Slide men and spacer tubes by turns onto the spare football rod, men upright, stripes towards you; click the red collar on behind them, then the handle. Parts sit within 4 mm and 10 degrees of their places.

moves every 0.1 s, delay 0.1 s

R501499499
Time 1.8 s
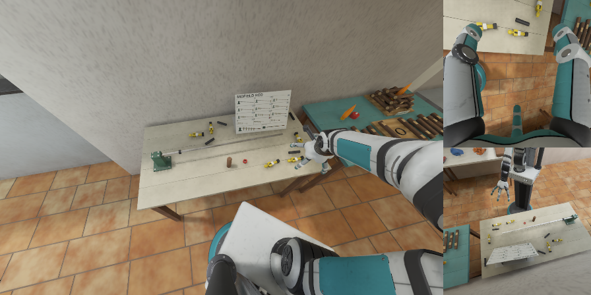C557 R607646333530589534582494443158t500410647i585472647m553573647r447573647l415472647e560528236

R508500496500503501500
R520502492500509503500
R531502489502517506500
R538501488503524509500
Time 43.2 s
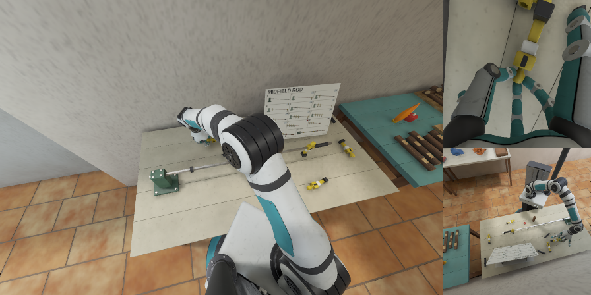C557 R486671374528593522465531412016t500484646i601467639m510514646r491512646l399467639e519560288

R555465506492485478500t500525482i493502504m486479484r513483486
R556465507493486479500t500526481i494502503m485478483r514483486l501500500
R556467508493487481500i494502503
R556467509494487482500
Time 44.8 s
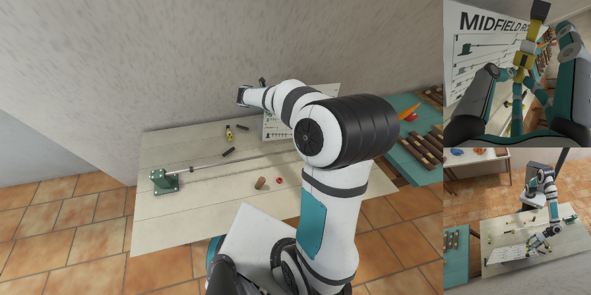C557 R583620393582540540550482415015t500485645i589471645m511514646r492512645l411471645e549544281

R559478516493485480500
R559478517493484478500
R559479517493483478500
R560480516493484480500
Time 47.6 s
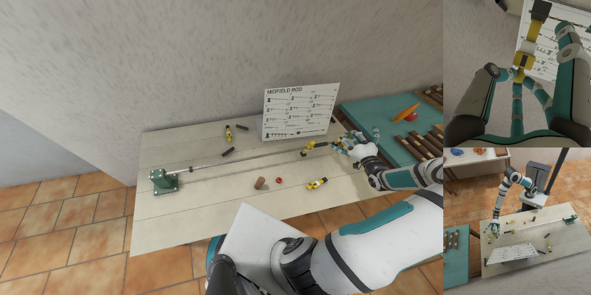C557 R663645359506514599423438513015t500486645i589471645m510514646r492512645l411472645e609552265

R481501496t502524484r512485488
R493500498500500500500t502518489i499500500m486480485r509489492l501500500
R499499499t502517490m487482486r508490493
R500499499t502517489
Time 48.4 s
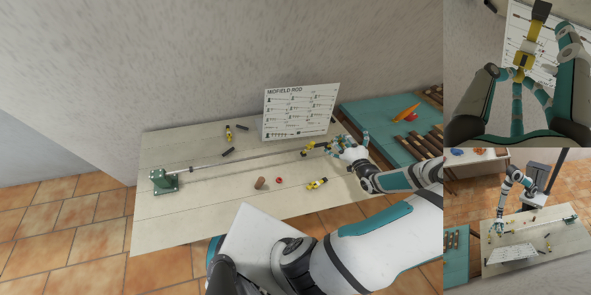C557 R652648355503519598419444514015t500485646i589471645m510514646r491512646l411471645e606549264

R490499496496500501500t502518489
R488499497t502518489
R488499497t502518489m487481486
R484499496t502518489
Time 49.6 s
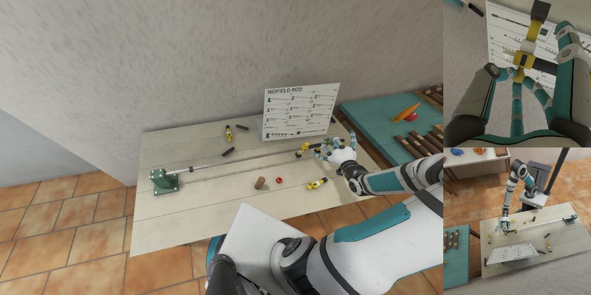C557 R636648352504525597420443518015t500485646i589471646m510514646r491512646l411472645e596542262

Rt501508496m494492495r503497498
Rt500499500m501500500r500500499
Rr500501500
Rm501500500r500501500
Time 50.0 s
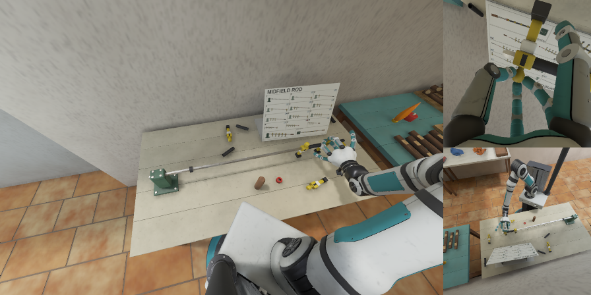C557 R637648352504525597420443518017t500484646i589471646m511514646r491512646l411472645e596542262

Rt500500499m500501499r499501500
Rt500499499m501501499r499502499
Rt500494500i504499498m503505500r496505500l496498498
Rt500490500i513496492m505508500r494508501l487495492
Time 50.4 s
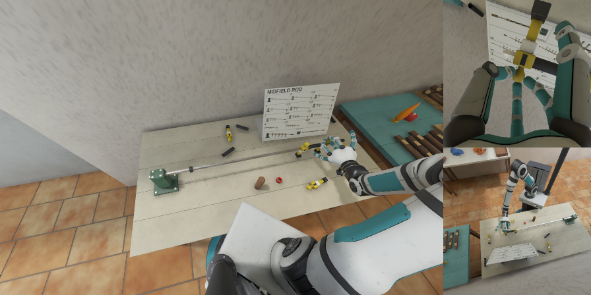C557 R637648352504525597420443518020t500482646i589471646m512516646r490513646l411472645e596542262

Ri514495491m504507500r494508501l484495490
Ri514495491m502504501l485495490
Ri513495490m501501500l489497492
Rl492497494
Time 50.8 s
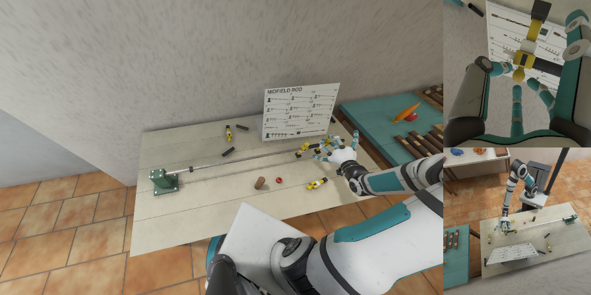C557 R637648352504525597420443518037t500473646i600468639m516522646r485520646l399467638e596542262

R497497491t500500501i506498494l494498495
R494494479i504499497l496498496
R492486465l498499498
R493476455t500499500m500501500r499501500
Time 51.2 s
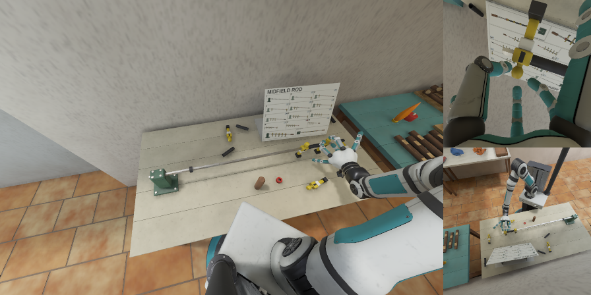C557 R635647348504525597420443518039t500472647i611464630m517522646r484522646l389464631e595541259

R500466465503503507500t500495500m502504501r497504501
R509458485507507517500t500492500m505507501r495507501
R514460507510510525500t500491500m506508500r495508500
R514467519512511528500
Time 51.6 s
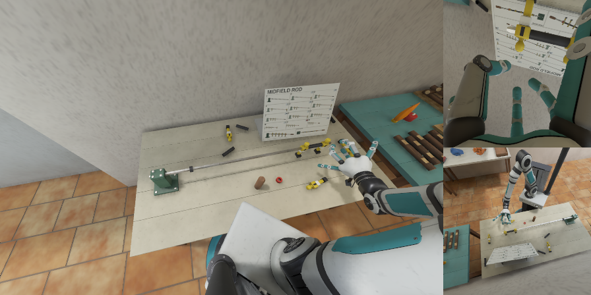C557 R636634335506521598428434519047t500468647i613463629m518525647r482525647l387463629e586534248

R512473528513512529500
R510476534513513530500m501501500r499501500
R507479538512513530500
R504482541512512530500
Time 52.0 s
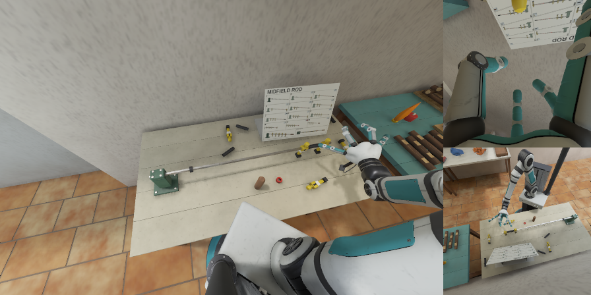C557 R641621346517508598466407514060t500462647i613463629m523531646r478531646l387463629e582533250

R500485542513512530500
R495488543513513530500
R490492542512513530500
R485495540512513530500
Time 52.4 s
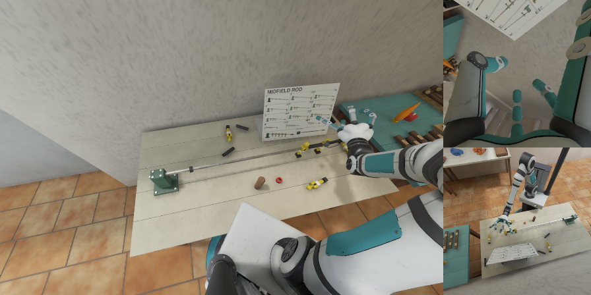C557 R642614364532501595511401498060t500462647i613463629m523531646r478531647l387463629e580534257

R481498537512513529500
R476501535512513529500
R471504531512512530500
R467506526513512530500
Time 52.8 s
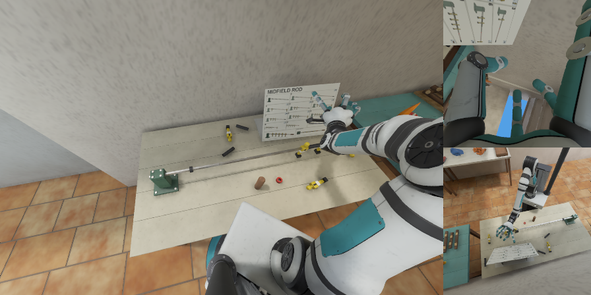C557 R635614381549503587549417475060t500462647i613463629m523531646r478531647l387463629e575536265

R460507521512511528500
R451509517510510524500
R448509505510512522500
R450509491511514523500
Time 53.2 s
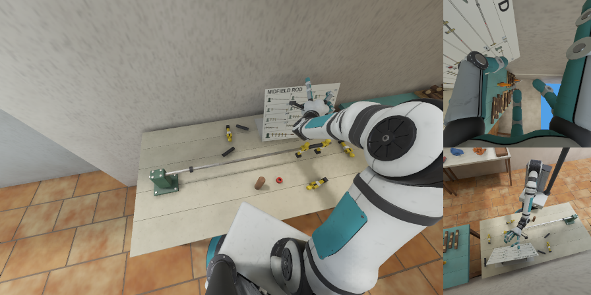C557 R621617390559510580570445455060t500462647i613463629m523531646r478531647l387463629e566537271

R453509481513516524500
R455509477514518525500
R453511477514519526500
R450513476514519526500
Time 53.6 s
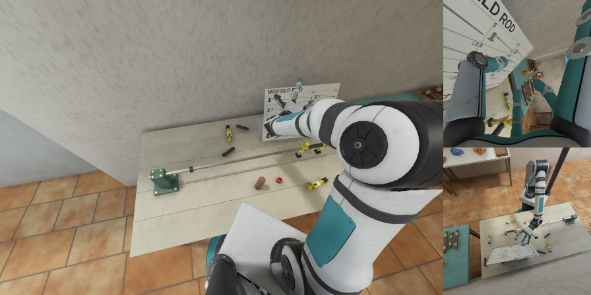C557 R598622385571520567570485430060t500462647i613463629m523531646r478531647l387463629e557537271

R447516476514519526500
R445518476514519525500
R444521477513518525500
R444523478513518525500
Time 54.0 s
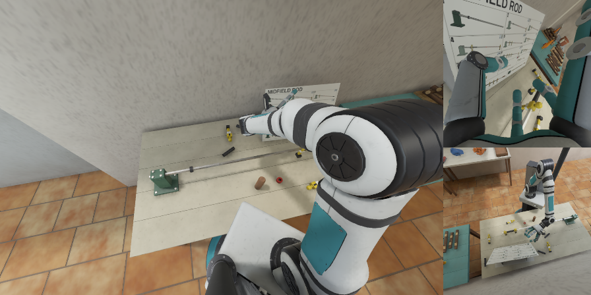C557 R575629375577536553547524415060t500462647i613463629m523531646r478531647l387463629e548537270

R445524480513518525500
R445525482513518524500
R446527484514518525500
R447529486514518526500
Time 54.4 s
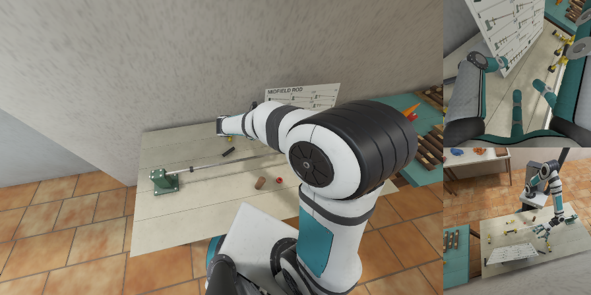C557 R551640366573554542510552415060t500462647i613463629m523531646r478531647l387463629e539539271

R451529489514518526500
R455530491514518527500
R461528494514518526500
R468527495512516523500
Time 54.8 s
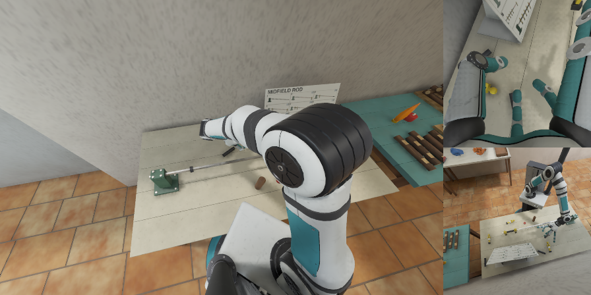C557 R529654361560571538467564431060t500462647i613463629m523531646r478531647l387463629e533542273

R476524498509512517500
R484522499505507511500
R491514500503503506500
hold
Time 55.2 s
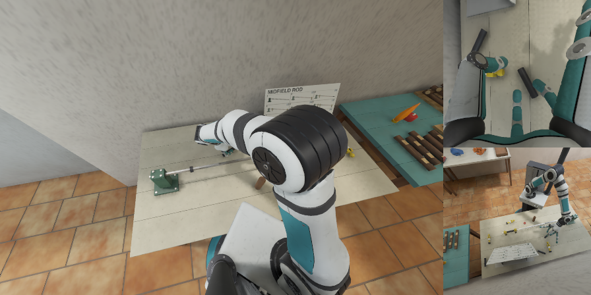C557 R517664360549579538441562448060t500462647i613463629m523531646r478531647l387463629e529545275

hold
R501499499
R501500499
R503508501
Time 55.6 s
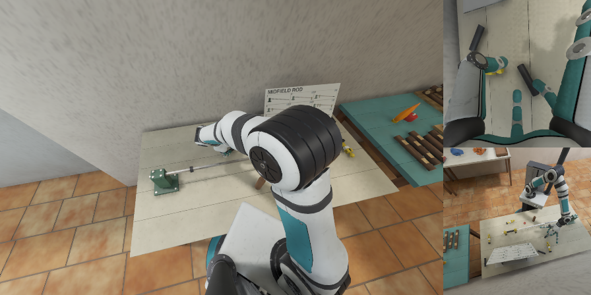C557 R516667360546580539438560449060t500462647i613463629m523531646r478531647l387463629e529545275

R505519503
R506525503
R505524503
R504515501
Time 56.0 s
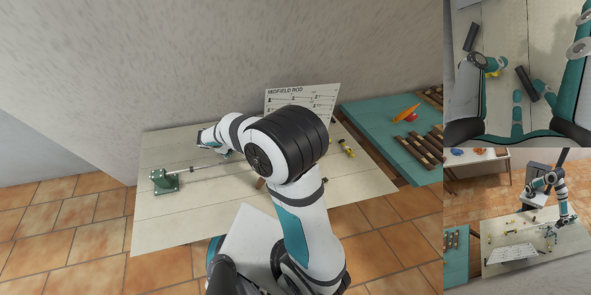C557 R517672361547580538438560449060t500462647i613463629m523531646r478531647l387463629e527549279

R502505500
hold
R500499499
Rt500501500
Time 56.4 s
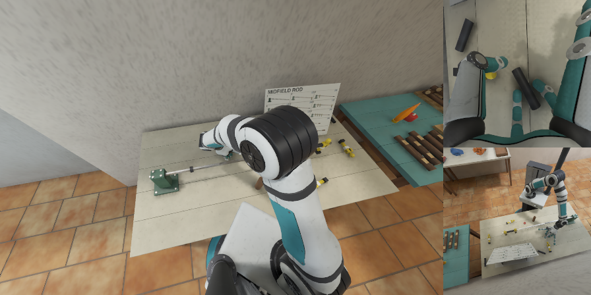C557 R518678362546580539438560449060t500462647i613463629m523531646r478531647l387463629e526551281

R500500499t500505500m497497500r502497500
R499500498499500500500t500508500m495494500r504494500
R499500498t500510500m494492500r506491500
R499501498t500511500m493491500r507490500
R499501498t500511500m493490500r507490500
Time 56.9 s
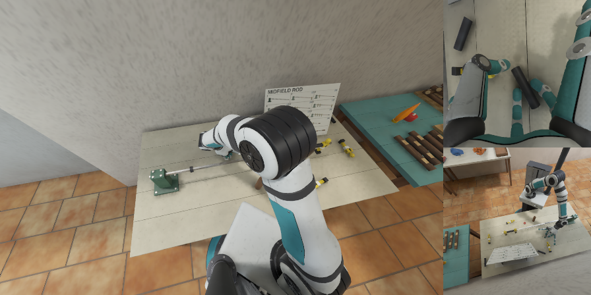C557 R518678361547580538438560449047t500469647i613463629m519526647r481526647l387463629e526551282

Rt500506500m494491500r506491500
Rt500506499m500501499r500501499
Rt500502499m497499498r503499498
Rt500505497i498501502m495497496r505497496l504501503
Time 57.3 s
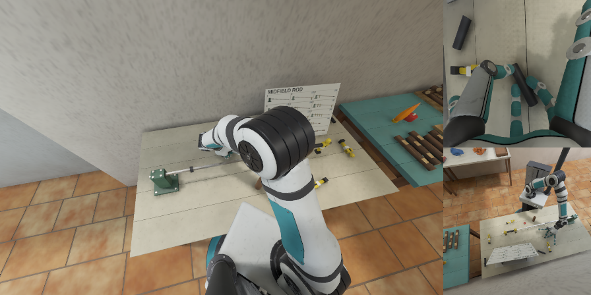C557 R517679361547580538438560449029t500479647i613463629m516518648r484517648l387463629e526551282

Rt500507496i494502505m493493496r508493496l506502505
Rt500507496m493493496r508493496l506502505
Ri494502505l506502505
Ri494502505l506502505
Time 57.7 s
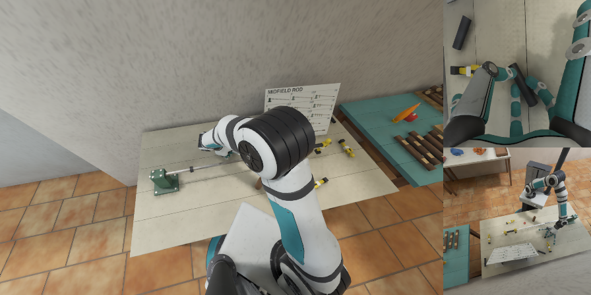C557 R517679361547580538438560449021t500486643i608465633m516515645r485514645l392465633e526551282

Ri494502505l506502505
R503490499i494502504l506502504
R508479500i494502504l506502504
R519468503i494502504l506502504
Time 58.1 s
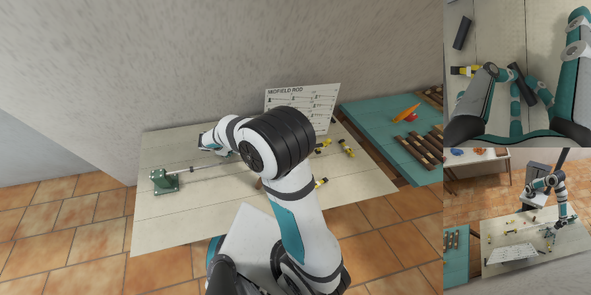C557 R518677361547580538439560449019t500488642i602467638m516514645r485513645l399467639e526550281

R533463507i493502504l507502504
R546463510500503501500l506502503
R553466512500505501500
R557471512501507501500i497501502l503502502
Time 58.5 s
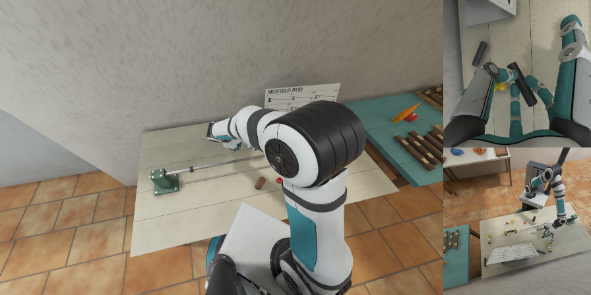C557 R528665363546580538438560449019t500488642i595469642m516514645r485513645l405469643e536542275

R559474512501507502500i496501502l503501501
R561477512500507501500i497501501
R562479511500507501500i499500500
R562483511501507501500i499501500
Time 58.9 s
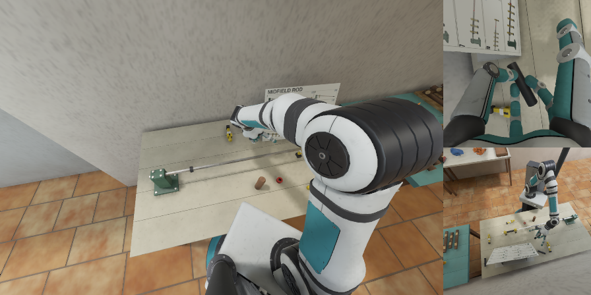C557 R555652370548582533431558456019t500488642i590470645m516514645r485513645l411471645e548538272

R563485510501507501500
R563487510501507501500
R564488509501506500500
R564490508501506500500
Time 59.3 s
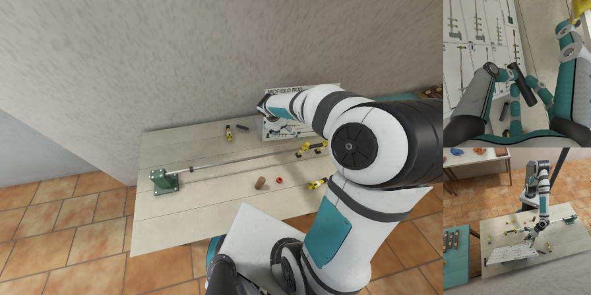C557 R582646374549583529426556464019t500488642i589471645m516514645r485513645l411471645e556537272

R564492507501506500500
R565494506501507501500
R565496505501507501500
R565498504501507500500
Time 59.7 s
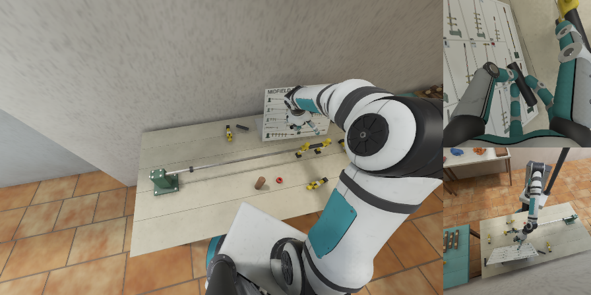C557 R609643378550583525422555471019t500488642i589471645m516514645r485513645l411471645e565539275

R565500502501507500500
R565502498501507500500
R565505495501508500500
R562509488501507500500
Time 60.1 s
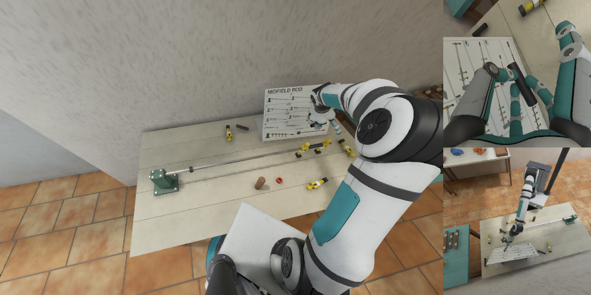C557 R637644379551584520419555480019t500488642i589471645m516514645r485513645l411471645e575544280

R559514480
R544516469500502500500
R524517461
R506514463
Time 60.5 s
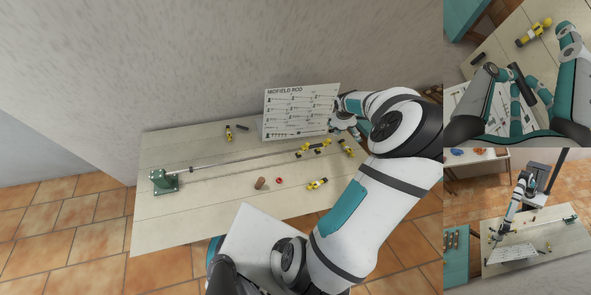C557 R659648373552584517417554486019t500488642i589471645m516514645r485513645l411471645e585548281

R496509473
R495504485
R497501494
R499500498500500500500
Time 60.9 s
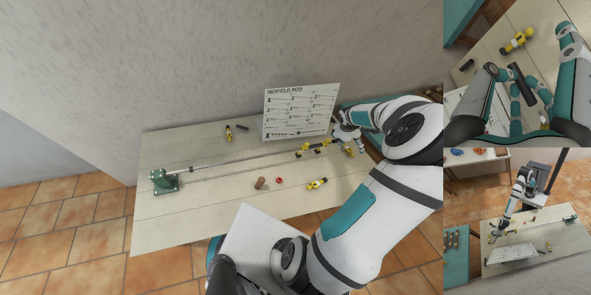C557 R662654360552584517417554486019t500488642i589471645m516514645r485513645l411471645e585545277

R500499499
hold
R496499498499499501500
R490499496498497502500
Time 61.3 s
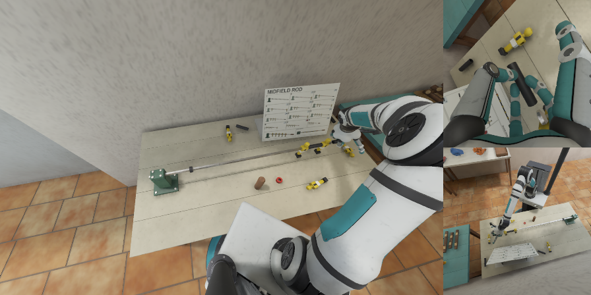C557 R661654359552584517417554486019t500488642i589471645m516514645r485513645l411471645e585545276

R487499496
R488499496500499501500
R486499496
R481499494
